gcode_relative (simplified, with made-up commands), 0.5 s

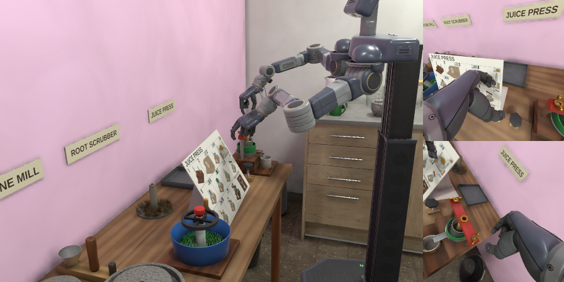R 531 -282 266, -2 7 -100, 93 37 1, 14, tips 15 26 124, 15 68 125, 6 43 74, -10 40 66, -21 39 60. L 530 50 245, 21 -37 -91, -87 -49 0, 69, tips 15 -6 125, 24 -88 126, 7 -91 126, -10 -40 66, -21 -39 60. Base. Camera 400 1637 725, 16 -94 -30, -99 -16 -4

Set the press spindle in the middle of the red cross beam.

T1 G91 G1 X14.5 Y-33.2 Z21.8 A5.7 B1.9 C-19.3 S14.1
T2 G91 G1 X-49.5 Y-41.7 Z-81.7 A15.3 B8.3 C-6.2 S62.3
T2 M100 (thumb) 0.0 -3.2 0.0
T2 M100 (index) -0.1 2.8 0.0
T2 M100 (middle) 0.0 4.2 0.0
T2 M100 (ring) -0.9 0.7 0.9
